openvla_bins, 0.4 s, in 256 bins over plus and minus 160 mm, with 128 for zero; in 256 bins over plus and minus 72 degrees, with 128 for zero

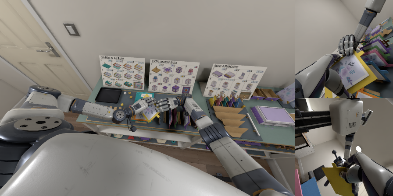R 69 78 636, -93 30 23, -25 -3 -97, 0, tips 17 41 124, 21 56 126, 7 53 126, -12 47 121, -28 51 109. L 9 71 681, 43 16 89, -69 70 21, 96, tips 15 18 119, 20 -116 118, 4 -112 121, -13 -113 119, -28 -106 101. Base. Head 21 55. Camera 771, 0 -58 -82

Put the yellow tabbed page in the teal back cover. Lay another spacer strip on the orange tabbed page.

128 128 126 128 128 128 53 129 108 131 129 145 130 129 141 129 128 142 129 128 140 128 128 128 128 128 128 128 255 126 128 128 129 129 128 128 128 128 129 129 128 128 128 128 128 128 128 128 128
